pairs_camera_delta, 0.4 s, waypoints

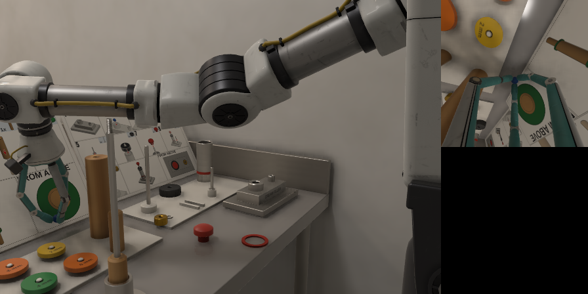R -349 148 839, 0 89 46, -77 -30 57, 12, tips 0 -11 198, 11 6 199, -12 7 199. Base. Camera 371, 0 -98 -22

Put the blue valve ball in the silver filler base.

position x=-1 y=-113 z=-24 rotation rx=-0.1 ry=-1.1 rz=+1.2 grip=-12 thumb thumb_x=+0 thumb_y=+12 thumb_z=-4 index index_x=-16 index_y=-9 index_z=-7 middle middle_x=+17 middle_y=-10 middle_z=-7
